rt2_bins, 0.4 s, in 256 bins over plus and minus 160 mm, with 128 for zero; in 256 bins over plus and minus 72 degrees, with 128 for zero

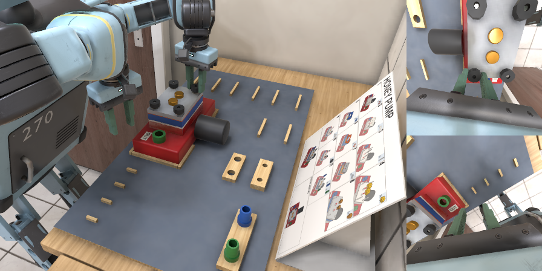R 266 43 155, 0 0 -100, -35 -94 0, 38. L 349 300 143, 0 0 -100, -98 20 0, 29. Base. Camera 678 -472 626, -29 73 -62, 93 38 1

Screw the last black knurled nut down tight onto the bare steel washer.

0 128 128 128 128 128 128 167 128 128 128 128 128 45 207 128 128 128
